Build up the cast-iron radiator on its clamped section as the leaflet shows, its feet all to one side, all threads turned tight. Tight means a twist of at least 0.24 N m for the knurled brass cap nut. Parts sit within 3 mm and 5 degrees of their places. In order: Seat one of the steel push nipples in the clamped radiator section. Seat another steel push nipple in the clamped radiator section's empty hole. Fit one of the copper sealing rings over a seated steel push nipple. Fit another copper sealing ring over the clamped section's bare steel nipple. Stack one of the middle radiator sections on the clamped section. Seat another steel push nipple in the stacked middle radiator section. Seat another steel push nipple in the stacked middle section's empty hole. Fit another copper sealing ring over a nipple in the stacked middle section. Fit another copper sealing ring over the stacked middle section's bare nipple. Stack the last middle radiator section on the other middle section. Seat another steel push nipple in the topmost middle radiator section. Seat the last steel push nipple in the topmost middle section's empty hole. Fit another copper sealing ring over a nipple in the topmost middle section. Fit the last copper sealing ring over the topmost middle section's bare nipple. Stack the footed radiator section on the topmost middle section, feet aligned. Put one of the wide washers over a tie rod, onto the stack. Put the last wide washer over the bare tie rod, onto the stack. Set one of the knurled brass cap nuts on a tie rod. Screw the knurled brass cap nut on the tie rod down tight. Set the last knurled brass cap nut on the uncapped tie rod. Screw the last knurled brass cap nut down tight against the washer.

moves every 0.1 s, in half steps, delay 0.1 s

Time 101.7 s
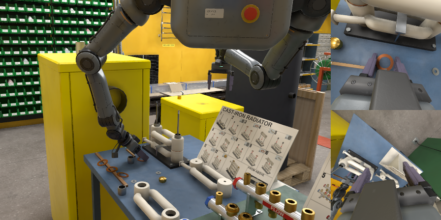C515 R571568613500600500598500482094e598539531 L479650584557574535552500415050e432526532

hold
hold
L503472503
L507438509
L506414523e453434511
L513406534e460432513
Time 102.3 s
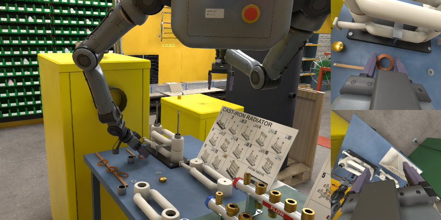C515 R571568613500600500598500482094e598539531 L480643585556575535553500415050e428521532

L519404538e465436510
L521404538
L521404538
L519402540
L519404540
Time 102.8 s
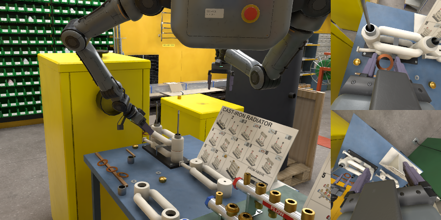C515 R571568613500600500598500482094e598539531 L485617595556575535553501415050e418503534

L519404538
L521404538
L519404540
L520406542
L521414544
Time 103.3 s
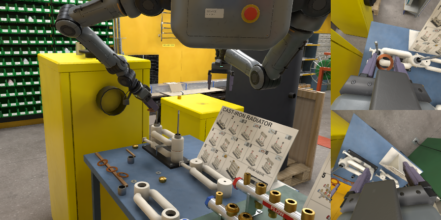C515 R571568613500600500598500482094e598539531 L490590606557574535552500415050e414491534

L524440547
L525474545
L516510529
L505534511e514516519
L500530500
